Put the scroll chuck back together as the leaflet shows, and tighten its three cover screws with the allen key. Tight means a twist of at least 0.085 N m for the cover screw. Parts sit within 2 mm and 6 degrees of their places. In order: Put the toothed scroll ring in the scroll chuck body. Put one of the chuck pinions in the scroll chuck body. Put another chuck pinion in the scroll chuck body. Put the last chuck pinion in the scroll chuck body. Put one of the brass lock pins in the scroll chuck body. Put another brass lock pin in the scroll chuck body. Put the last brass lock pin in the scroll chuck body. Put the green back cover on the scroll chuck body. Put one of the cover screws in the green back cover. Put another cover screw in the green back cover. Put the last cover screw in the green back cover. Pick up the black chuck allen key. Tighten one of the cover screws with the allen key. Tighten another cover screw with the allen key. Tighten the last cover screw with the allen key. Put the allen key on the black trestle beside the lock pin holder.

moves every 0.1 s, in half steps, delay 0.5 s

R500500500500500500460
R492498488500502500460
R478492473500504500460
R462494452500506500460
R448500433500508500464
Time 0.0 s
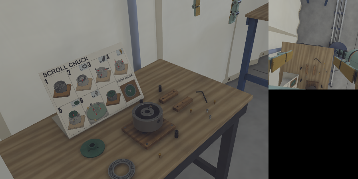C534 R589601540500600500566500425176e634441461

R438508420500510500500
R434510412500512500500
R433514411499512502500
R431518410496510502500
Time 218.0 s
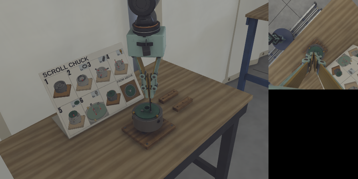C534 R507631442500600500406500535004e578455423

R500504500500584500500
R500504500500582500500
R500504500500578500500
R500504500500550500500
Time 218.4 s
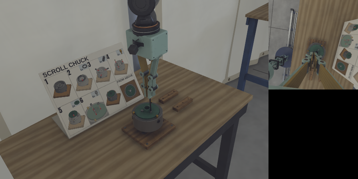C534 R507631442500600500443500582004e578455423

hold
hold
hold
R500498500500492500500
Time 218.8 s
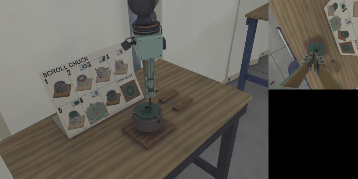C534 R507631442500600500499500600004e578455423

R500494500500482500500
R500492500500472500500
R500492500500462500500
R500496500500444500500
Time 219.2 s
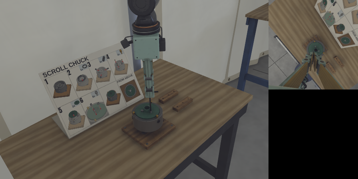C534 R507631442500600500507500600004e578455423

R500498500500428500500
R500500500500418500500
R500500500500418500500
R500500500500418500500
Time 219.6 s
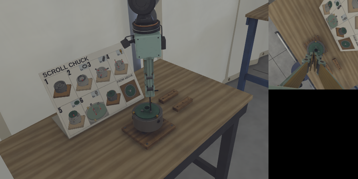C534 R507630442500600500488500599004e579454423

R500500500500418500500
R500500500500416500500
R500500500500416500500
R500500500500418500500
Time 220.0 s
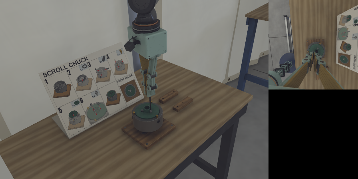C534 R507630442500600500438500578004e579454423

R500500500500418500500
R500500500500416500500
R500500500500416500500
R500500500500418500500
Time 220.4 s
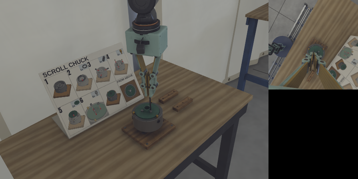C534 R507630442500600500404500529004e579454423

R500500500500418500500
R502500501500416500500
R502500501500416500500
R500500500500416500500
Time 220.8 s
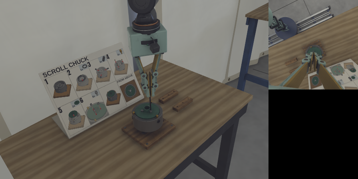C534 R507630442500600500405500469004e579454423

R500500500500416500500
R500500500500418500500
R500500500500418500500
R500500500500416500500
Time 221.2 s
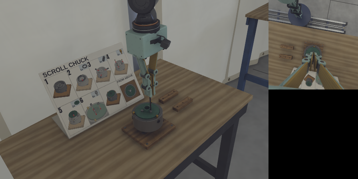C534 R507630442500600500439500421004e579454423

R500500500500416500500
R500500500500416500500
R500500500500418500500
R500500500500418500500
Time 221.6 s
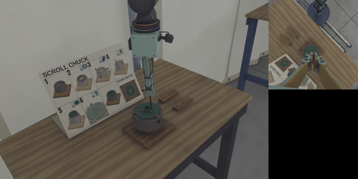C534 R507630442500600500503500400004e579454423

R500500500500416500500
R500500500500416500500
R500500500500416500500
R500498500499418502500
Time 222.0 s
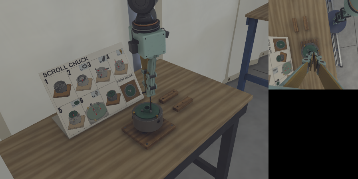C534 R507630442500600500553500415004e579454423

R500500500499426502500
R500504500500446500500
R499508502500468500500
R499508502500486500500
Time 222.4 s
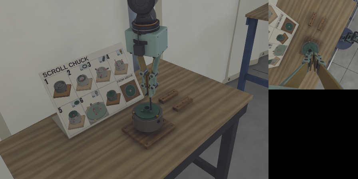C534 R507630442501600500592499461004e579454423

R500504500500508500500
R501502498502544501500
R500500500502572501500
R500500500500584500500
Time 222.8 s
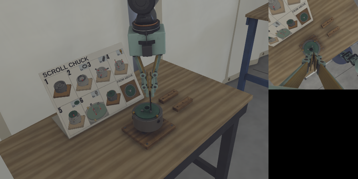C534 R507631442500600500600500501004e579455423

R500502500498584499500
R500502500498584499500
R500500500500584500500
R500500500501584498500
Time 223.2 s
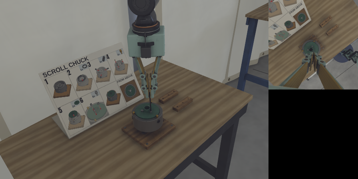C534 R507631442500600500597500475004e579455423

R500500500501584498500
R500502500500584500500
R502502501500584500500
R502500501500586500500
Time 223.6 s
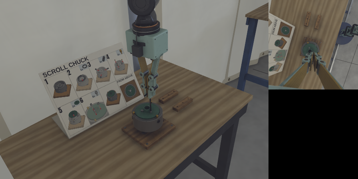C534 R507631442500600500565500424004e578455423

R500500500501586498500
R500500500501584498500
R500500500501584498500
R500502500500584500500
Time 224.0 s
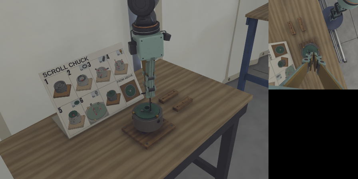C534 R507632442500600500509500400004e578455423

R500502500500586500500
R500502500500586500500
R500502500500586500500
R500502500500584500500
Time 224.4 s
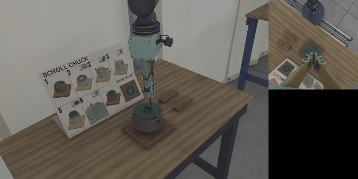C534 R507632442500600500450500414004e578455423

R500502500500584500500
R500502500500584500500
R500502500500586500500
R500504500500586500500
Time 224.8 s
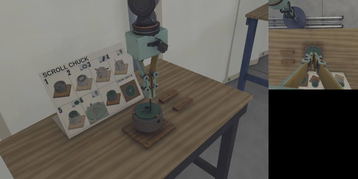C534 R507632442500600500409500459004e578455423

R500502500500584500500
R500502500500584500500
R500500500500586500500
R500500500500586500500
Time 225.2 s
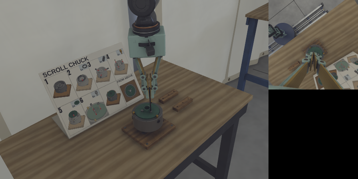C534 R507632442500600500402500519004e578455423

R500500500500584500500
R502500501500584500500
R502502501500584500500
R500502500500578500500
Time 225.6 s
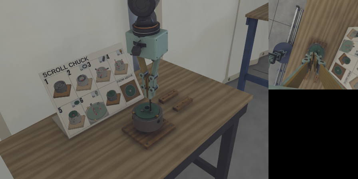C534 R507632442500600500431500573004e578455423

R500500500501548498500
hold
hold
R502500501500498500500
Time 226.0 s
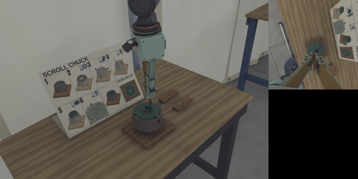C534 R507632442499600500486500599004e578455423

R500496500500492500500
R500490500500484500500
R500488500501474498500
R500490500500462500500
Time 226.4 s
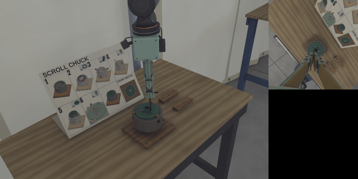C534 R507632442500600500507500600004e578455423

R500496500498444499500
R500498500498426499500
R500500500500418500500
R500502500500416500500
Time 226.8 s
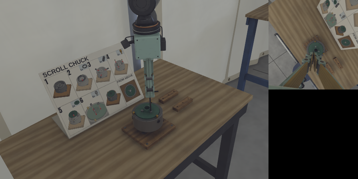C534 R507630442500600500496500600004e579454423

R500500500500416500500
R500500500500416500500
R500500500500416500500
R500500500500416500500
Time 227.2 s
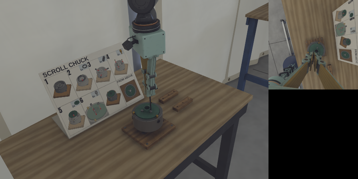C534 R507630442500600500449500586004e579454423

R500500500500416500500
R500500500500416500500
R500500500500416500500
R500500500500416500500
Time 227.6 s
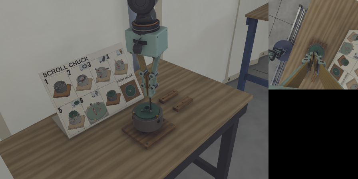C534 R507630442500600500409500541004e579454423

R500500500500414500500
R500500500500416500500
R500500500500416500500
R500500500500416500500
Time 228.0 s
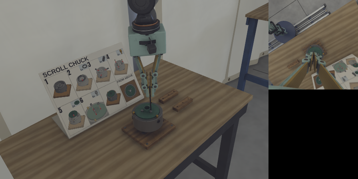C534 R507630442500600500402500482004e579454423

R500500500500414500500
R500500500500416500500
R500500500500416500500
R502500501500416500500
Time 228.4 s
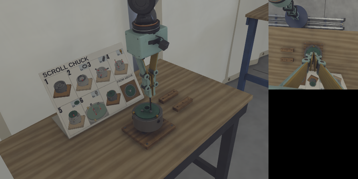C534 R507630442500600500436500423004e579454422

R500500500500414500500
R500500500500414500500
R500500500500416500500
R500500500500416500500
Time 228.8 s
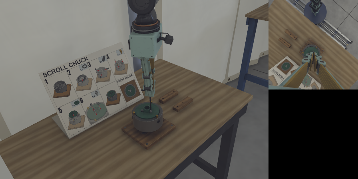C534 R507630442500600500484500401004e579454422

R500500500500416500500
R500500500500416500500
R500500500500416500500
R500498500500414500500
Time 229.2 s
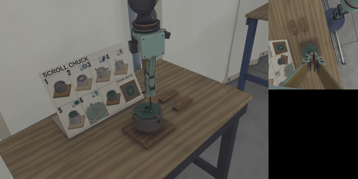C534 R507630442500600500545500411004e579454423

R500500500500414500500
R500500500500416500500
R500500500500416500500
R500500500500416500500
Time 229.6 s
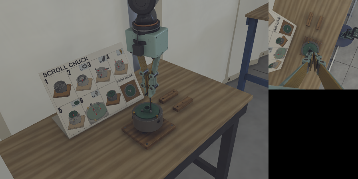C534 R507630442500600500588500452004e579454423

R500502500500428500500
R500506500500450500500
R500508500500472500500
R500510500500488500500
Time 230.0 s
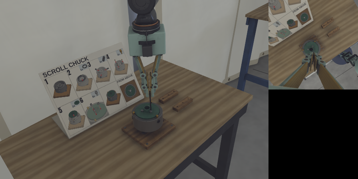C534 R507630442500600500599500512004e579454422

R499508502500514500500
R502504501500550500500
R502500501500576500500
R500500500500584500500
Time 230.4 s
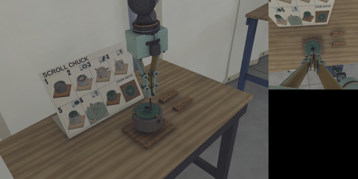C534 R507631442500600500587500549004e579455423

R500500500501584498500
R500500500501582498500
R500500500500584500500
R502500501500584500500
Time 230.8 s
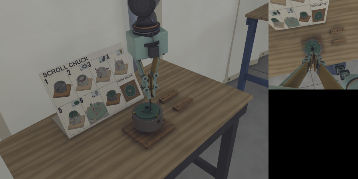C534 R507632442500600500598500522004e578455423

R502500501500584500500
R500500500501584498500
R500500500501582498500
R500500500500582500500
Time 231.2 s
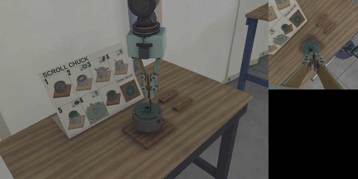C534 R507632442500600500593500462004e578455423

R502500501500584500500
R500500500500584500500
R500500500500584497500
R500500500500582500500
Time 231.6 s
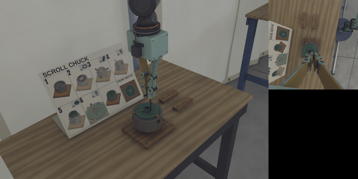C534 R507632442500600500555500416004e578455423

R502500501500584500500
R500500500500584500500
R500500500500584497500
R500500500501582498500
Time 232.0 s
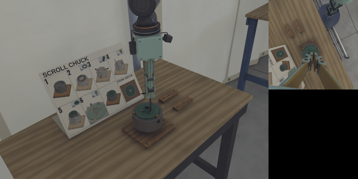C534 R507632442500600500497500400004e578455423

R502500501500582500500
R500500500500584500500
R500500500500584500500
R500500500501584498500
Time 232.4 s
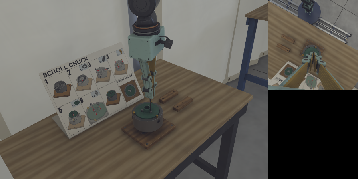C534 R507632442500600500441500420004e578455423

R500500500500584500500
R502500501500584500500
R502500501500582500500
R500500500501582498500
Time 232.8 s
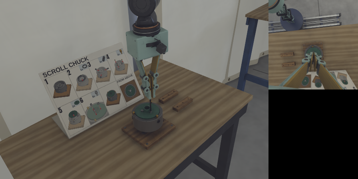C534 R507632442500600500405500468004e578455423

R500500500501584498500
R500500500501584498500
R502500501500584500500
R502500501500584500500
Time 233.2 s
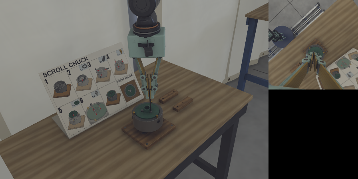C534 R507632442499600500404499527004e578455423

R502500501500584500500
R500500500501582498500
R500500500501582498500
R500500500501568498500
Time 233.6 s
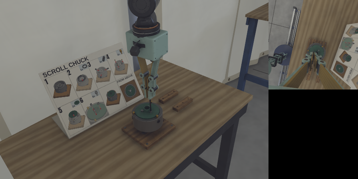C534 R507632442500600500437500577004e578455423

R502500501500538500500
hold
hold
R500500500
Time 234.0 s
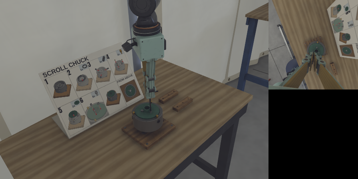C534 R507632442500600500492500600004e578455423

R500498500501496498500
R500492500501488498500
R500488500500480500500
R500488500500470500500
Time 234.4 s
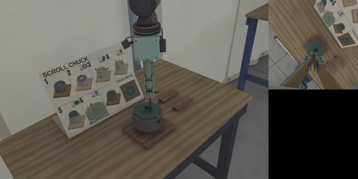C534 R507632442499600499508501600004e578455423

R500494500500454500500
R500498500500434500500
R500500500500420500500
R500500500500416500500
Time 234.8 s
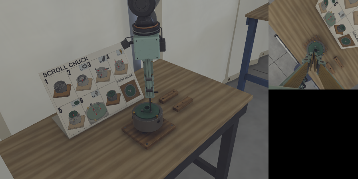C534 R507631442500600500501500600004e579455423

R500500500500416500500
R500500500500416500500
R500500500500416500500
R500500500500416500500
